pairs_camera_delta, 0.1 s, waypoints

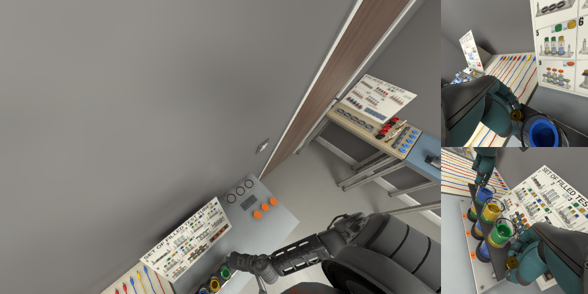R 77 586 748, 0 55 83, -98 -16 11, 21, tips 15 28 125, 25 64 126, 6 64 125, -10 40 66. L -131 723 656, 0 56 83, 99 -9 5, 21, tips 15 -29 125, 24 -65 126, 6 -67 125, -10 -41 66. Base. Camera 1058, 0 -56 -83

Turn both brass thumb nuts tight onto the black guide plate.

R: position x=+0 y=+2 z=+0 rotation rx=-0.5 ry=+3.4 rz=+5.0 grip=-18 thumb thumb_x=+3 thumb_y=+23 thumb_z=-7 index index_x=-3 index_y=-12 index_z=-4 middle middle_x=-1 middle_y=-10 middle_z=-4 ring ring_x=+0 ring_y=+0 ring_z=-2 | L: position x=-1 y=+2 z=-1 rotation rx=+0.0 ry=+3.1 rz=+4.6 grip=-16 thumb thumb_x=+3 thumb_y=-22 thumb_z=-7 index index_x=-2 index_y=+10 index_z=-3 middle middle_x=+0 middle_y=+8 middle_z=-3 ring ring_x=+0 ring_y=+0 ring_z=-2 | base forward=+0 left=+0 turn_left=+0.0
